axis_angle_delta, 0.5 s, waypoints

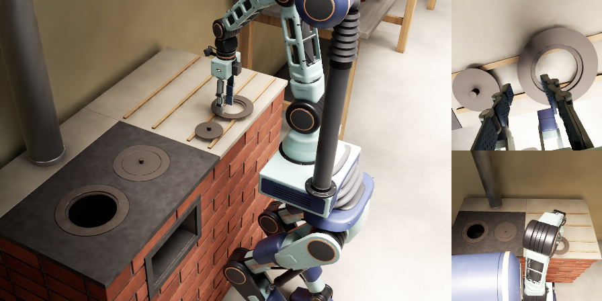R 366 -112 865, 0 1 -100, 1 -100 -1, 51. Base. Camera -407 1292 1923, 38 -69 -62, -87 -49 1

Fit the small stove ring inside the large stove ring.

position: 0.2 -0.3 -4.0; rotation: -0.98 0.18 -0.04 0.8
base: 0.0 0.0 0.0
